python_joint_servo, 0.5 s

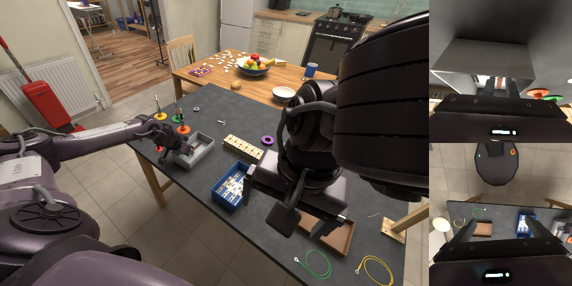R joints 155 12 -111 121 -48 50 -153, 307 18 321, 0 0 -100, 0 100 0, 110. L joints 41 73 -59 87 -39 -11 85, 571 436 20, 54 -6 -84, 11 99 0, 22. Torso joints 719. Camera 126 44 634, 62 36 -70, 50 -87 0
right.servo_j([2.698, 0.215, -1.930, 2.113, -0.830, 0.880, -2.671])
right.gripper.move(0.110)
left.servo_j([0.711, 1.268, -1.030, 1.521, -0.673, -0.199, 1.488])
left.gripper.move(0.022)
torso.move(0.719)

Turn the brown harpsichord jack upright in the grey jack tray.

left.servo_j([0.710, 1.282, -1.025, 1.538, -0.680, -0.198, 1.497])
left.gripper.move(0.007)
